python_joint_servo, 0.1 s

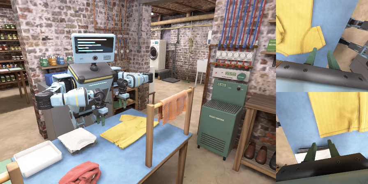R joints 121 42 -90 111 93 -91 -29, 471 -174 924, -1 0 -100, 99 15 -1, 38. L joints 120 37 -89 133 93 -91 14, 348 119 923, 0 0 -100, -99 -13 0, 36. Torso joints 385. Base. Camera 1345 -670 1478, -68 66 -32, 70 72 1
right.servo_j([2.111, 0.728, -1.575, 1.939, 1.615, -1.582, -0.506])
right.gripper.move(0.038)
left.servo_j([2.101, 0.647, -1.550, 2.323, 1.620, -1.580, 0.240])
left.gripper.move(0.036)
torso.move(0.385)
base.move(0.000, 0.000, 0.000)

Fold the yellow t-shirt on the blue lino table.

right.servo_j([2.080, 0.709, -1.615, 1.918, 1.571, -1.533, -0.500])
right.gripper.move(0.035)
left.servo_j([2.053, 0.641, -1.590, 2.306, 1.545, -1.556, 0.228])
left.gripper.move(0.035)
